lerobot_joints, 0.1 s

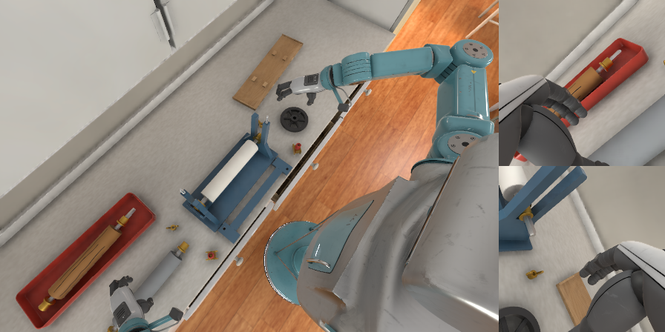R joints 73 80 -69 129 59 -54 24, 462 -304 152, 19 -12 -97, 87 49 11, 88, tips 15 -5 124, 21 98 126, 4 98 126. L joints 41 92 -54 116 49 -34 48, 464 432 88, 17 -1 -99, -99 1 -17, 63, tips 15 -8 124, 21 -85 125, 4 -85 125. Torso joints 337. Base. Camera 289 176 801, 21 -29 -93, -79 -61 1
{"right_j1.pos": 72.7, "right_j2.pos": 80.1, "right_j3.pos": -68.9, "right_j4.pos": 128.8, "right_j5.pos": 58.8, "right_j6.pos": -54.1, "right_j7.pos": 24.3, "right_grip.pos": 92, "right_thumb_x.pos": 15.2, "right_thumb_y.pos": -4.7, "right_thumb_z.pos": 124.5, "right_index_x.pos": 21.3, "right_index_y.pos": 98.3, "right_index_z.pos": 125.6, "right_middle_x.pos": 4.1, "right_middle_y.pos": 98.4, "right_middle_z.pos": 125.5, "left_j1.pos": 41.0, "left_j2.pos": 91.6, "left_j3.pos": -53.8, "left_j4.pos": 116.4, "left_j5.pos": 48.8, "left_j6.pos": -33.7, "left_j7.pos": 48.0, "left_grip.pos": 65, "left_thumb_x.pos": 15.3, "left_thumb_y.pos": -7.7, "left_thumb_z.pos": 124.2, "left_index_x.pos": 21.3, "left_index_y.pos": -85.3, "left_index_z.pos": 125.2, "left_middle_x.pos": 4.3, "left_middle_y.pos": -85.5, "left_middle_z.pos": 125.4, "t1.pos": 337.2, "forward.pos": 0.0, "left.pos": 0.0, "turn_left.pos": 0.0}

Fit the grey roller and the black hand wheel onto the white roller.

{"right_j1.pos": 68.7, "right_j2.pos": 78.9, "right_j3.pos": -70.4, "right_j4.pos": 126.7, "right_j5.pos": 52.9, "right_j6.pos": -54.1, "right_j7.pos": 34.7, "right_grip.pos": 92, "right_thumb_x.pos": 15.3, "right_thumb_y.pos": -4.6, "right_thumb_z.pos": 124.5, "right_index_x.pos": 21.2, "right_index_y.pos": 98.4, "right_index_z.pos": 125.6, "right_middle_x.pos": 4.2, "right_middle_y.pos": 98.3, "right_middle_z.pos": 125.5, "left_j1.pos": 40.3, "left_j2.pos": 92.4, "left_j3.pos": -54.7, "left_j4.pos": 118.0, "left_j5.pos": 46.1, "left_j6.pos": -33.7, "left_j7.pos": 50.6, "left_grip.pos": 66, "left_thumb_x.pos": 15.4, "left_thumb_y.pos": -7.4, "left_thumb_z.pos": 124.2, "left_index_x.pos": 21.0, "left_index_y.pos": -85.0, "left_index_z.pos": 125.2, "left_middle_x.pos": 4.4, "left_middle_y.pos": -84.9, "left_middle_z.pos": 125.5, "t1.pos": 337.2, "forward.pos": 0.0, "left.pos": -0.1, "turn_left.pos": 0.0}
